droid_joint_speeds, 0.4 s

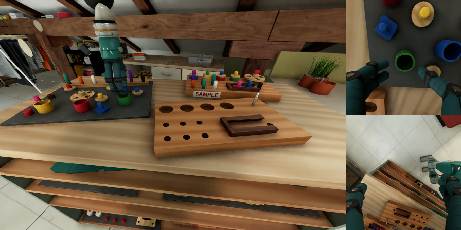R joints 92 88 -48 117 115 -107 -112, 360 -295 335, 0 1 -100, -98 21 0, 126, tips 0 -75 146, 12 74 147, -12 74 147. L joints 42 109 -57 118 -84 59 77, 317 469 76, 0 0 -100, 62 79 0, 51, tips 0 35 145, 12 -33 147, -12 -33 147. Torso joints 472. Base. Head 46 36. Camera 169 63 239, 56 58 -59, 72 -70 0

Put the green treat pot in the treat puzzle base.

[0.00, 0.00, 0.00, 0.00, 0.00, 0.00, 0.00, 0.00, 0.000, 0.000, 0.000, 0.000, 0.000, 0.000, 0.000, 0.000, 0.000, -0.03, 0.00, -0.02, -0.04, 0.00, -0.04, -0.05, 0.60, 0.000, 0.000, 0.000, 0.000, 0.000, 0.000, 0.000, 0.000, 0.000, 0.000, 0.000, 0.000, 0.000, 0.00, 0.00]
